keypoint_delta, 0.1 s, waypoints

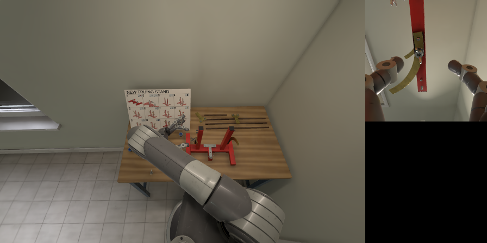R 16 827 437, 100 0 1, -1 -8 100, 74, tips 0 -49 176, 30 125 156, 0 48 178, -30 125 157. Base. Camera 980, 0 83 55, 100 0 0

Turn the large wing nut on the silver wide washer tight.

R503495510499505499501495498t500500500m500500500r500501499 B500500500
